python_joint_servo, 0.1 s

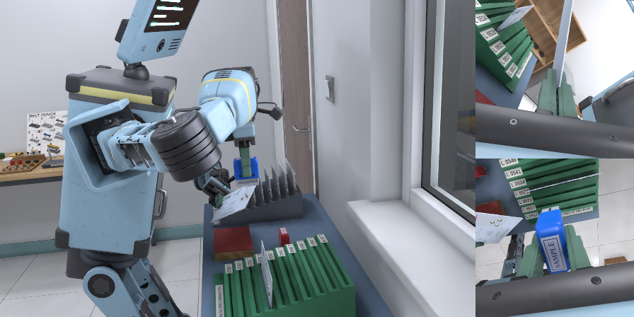R joints 118 62 -81 133 109 -100 -106, 319 -248 357, 1 2 -100, 0 -100 -2, 26. L joints 25 48 -56 124 -59 30 -45, 248 14 166, -2 -100 -6, -73 -3 69, 0. Torso joints 489. Base. Camera 260 -1280 681, 4 96 -27, 99 -6 -8
right.servo_j([2.057, 1.081, -1.408, 2.322, 1.907, -1.739, -1.858])
right.gripper.move(0.026)
left.servo_j([0.436, 0.834, -0.974, 2.169, -1.023, 0.516, -0.790])
left.gripper.move(0.000)
torso.move(0.489)
base.move(0.000, 0.000, 0.000)

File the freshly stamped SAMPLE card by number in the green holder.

right.servo_j([2.072, 1.124, -1.388, 2.293, 1.930, -1.787, -1.919])
right.gripper.move(0.000)
left.servo_j([0.649, 0.790, -1.074, 2.144, -1.178, 0.545, -0.652])
